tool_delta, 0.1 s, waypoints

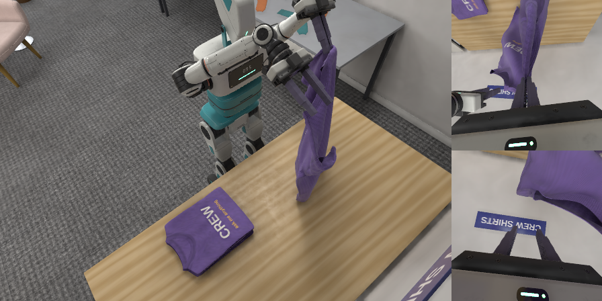R 216 615 572, 55 42 -72, 79 1 61, 52. L 287 611 819, 29 64 -71, 83 20 52, 3. Base. Camera 2097, -7 82 57, 100 8 0

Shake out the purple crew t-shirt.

R499500499500500500522 L499500500500500500498 B500500500
